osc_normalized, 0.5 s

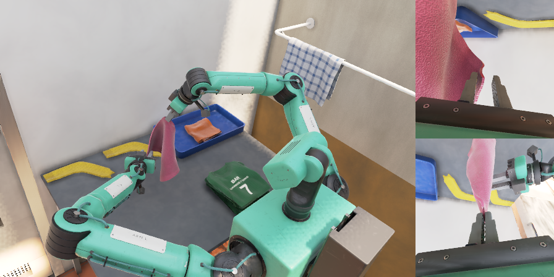R 618 27 404, 46 21 -87, -42 91 -1, 3. L 687 88 210, 65 -71 -27, 73 68 0, 26. Base. Camera -193 639 1100, 56 -57 -61, -66 -75 9

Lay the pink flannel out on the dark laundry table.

[0.000, 0.000, 0.000, 0.000, 0.000, 0.000, 1.00, 0.000, 0.000, 0.000, 0.000, 0.000, 0.000, 0.91, 0.000, 0.000, 0.000]
